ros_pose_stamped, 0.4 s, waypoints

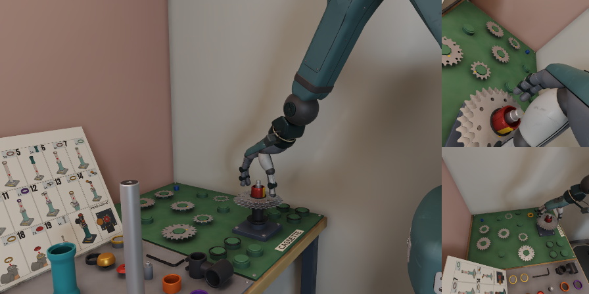R 533 -126 122, 2 -1 -100, 96 -29 2, 86, tips 15 -5 124, 21 97 125, 4 95 126. Base. Camera 91 632 405, 58 -79 -20, -81 -59 -1
pose: {position: {x: 0.5330, y: -0.1257, z: 0.1215}, orientation: {x: 0.802, y: 0.598, z: 0.006, w: 0.008}}
gripper: {position: 0.0861}
thumb: {thumb_x: 0.0152, thumb_y: -0.0053, thumb_z: 0.1239}
index: {index_x: 0.0208, index_y: 0.0967, index_z: 0.1254}
middle: {middle_x: 0.0039, middle_y: 0.0950, middle_z: 0.1256}
base: {forward: 0.0000, left: 0.0000, turn_left: 0.000}

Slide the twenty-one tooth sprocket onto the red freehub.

pose: {position: {x: 0.5703, y: -0.1020, z: 0.1655}, orientation: {x: 0.781, y: 0.624, z: 0.014, w: 0.020}}
gripper: {position: 0.0960}
thumb: {thumb_x: 0.0152, thumb_y: -0.0103, thumb_z: 0.1239}
index: {index_x: 0.0207, index_y: 0.1034, index_z: 0.1254}
middle: {middle_x: 0.0039, middle_y: 0.1029, middle_z: 0.1252}
base: {forward: 0.0001, left: 0.0000, turn_left: 0.000}
